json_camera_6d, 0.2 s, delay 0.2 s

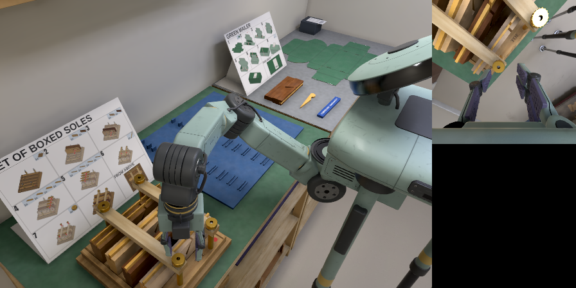R -70 222 709, -3 76 64, 100 -2 7, 50. Base. Camera 831, 3 -77 -64
{"arm": {"position": [-0.070, 0.222, 0.709], "rotation": [-0.061, -0.645, 0.762, 0.998, -0.016, 0.067], "gripper": 0.050}, "base": [0.000, 0.000, 0.000]}

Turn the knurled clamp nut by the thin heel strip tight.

{"arm": {"position": [-0.006, 0.217, 0.693], "rotation": [-0.163, -0.639, 0.752, 0.986, -0.078, 0.147], "gripper": 0.070}, "base": [0.000, 0.000, 0.000]}
